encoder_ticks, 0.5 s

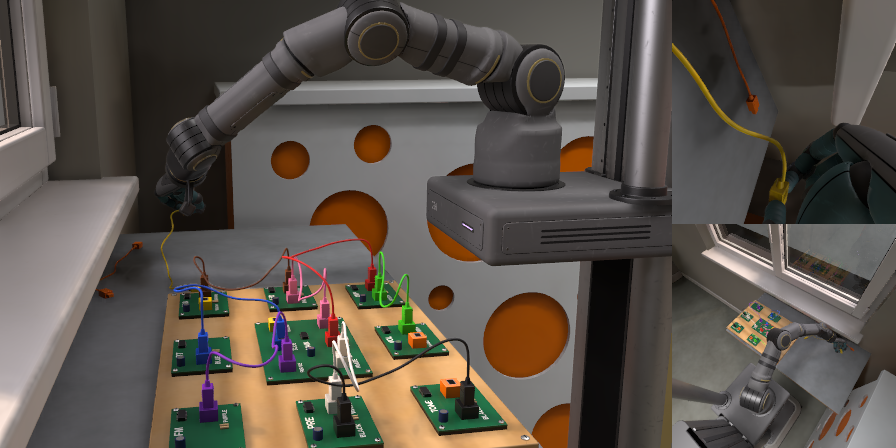R joints -17 67 -35 73 -40 44 54, 567 -204 874, -41 -60 -69, 81 -59 4, 4, tips 15 27 90, 15 49 91, 6 38 53. Torso joints 575. Base. Camera 537 1092 1133, -17 -96 -22, -98 17 -1
1849,2806,1655,2875,1596,2553,2663,4,15,27,90,15,49,91,6,38,53,575,0,0,2048

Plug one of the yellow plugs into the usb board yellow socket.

1697,2602,1599,3061,1647,2547,2864,0,16,36,86,16,42,88,6,38,53,575,0,0,2048
